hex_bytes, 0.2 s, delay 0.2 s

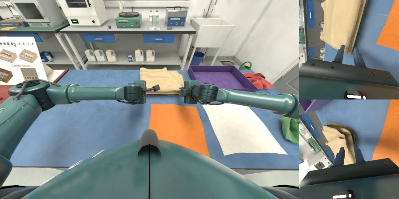R 186 407 416, -14 67 72, 1 73 -68, 29. L -29 405 416, 17 67 73, 0 74 -68, 29. Base. Head 0 49. Camera 473, 0 75 66, 100 0 0

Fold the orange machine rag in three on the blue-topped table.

86A8267086A17F9835B687958257046A77EC7D8BB3800800800800800
